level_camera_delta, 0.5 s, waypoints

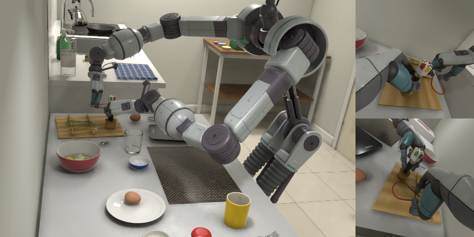R -327 731 1869, -4 100 -1, 13 0 -99, 8, tips 24 37 133, 26 76 135, 9 54 85. L -241 714 1777, -44 57 69, 85 0 53, 8, tips 22 -37 154, 24 -75 155, 9 -56 78. Base. Camera 808, 4 37 93, 99 -11 0

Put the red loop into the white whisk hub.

R503440497498550494492t500503500i501497499m500501498 L500500500500500500492t501491498i501509497m500500500 B500500500
